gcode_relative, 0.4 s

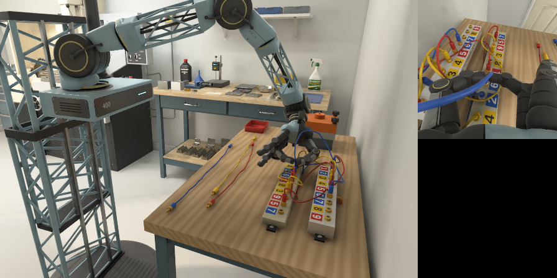R 753 132 952, 7 -86 -50, -99 -10 3, 2, tips 0 -15 156, 30 114 166, 0 10 159, -30 110 168. Base. Camera 774 -762 1350, -32 88 -35, 94 34 0

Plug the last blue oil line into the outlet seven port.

G91 G1 X-4.6 Y45.5 Z36.0 A0.0 B0.0 C0.0 S25.0
M100 (thumb) 0.0 -1.9 1.0
M100 (index) 0.0 2.3 -2.6
M100 (middle) 0.0 4.6 1.5
M100 (ring) 0.0 7.4 -5.5
